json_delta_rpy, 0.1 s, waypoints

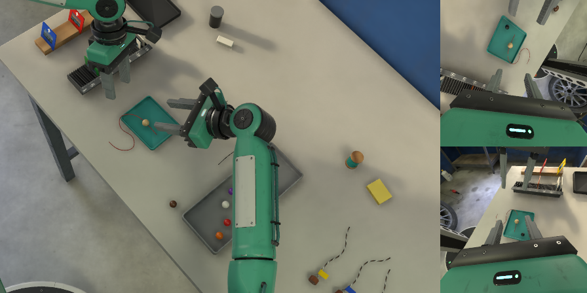R 558 281 103, -49 68 -55, 81 59 1, 50. L 497 391 106, -10 -36 -93, -81 -52 28, 50. Camera 282 -144 1099, 31 28 -91, 85 -51 13

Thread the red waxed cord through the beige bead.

{"right": {"position": {"x": 5.4, "y": -10.4, "z": 14.8}, "rotation": {"roll": 0.5, "pitch": -0.5, "yaw": 0.4}, "grip": 0.47}, "left": {"position": {"x": -5.3, "y": 9.7, "z": 14.6}, "rotation": {"roll": -0.1, "pitch": 0.4, "yaw": -0.1}, "grip": 0.48}}
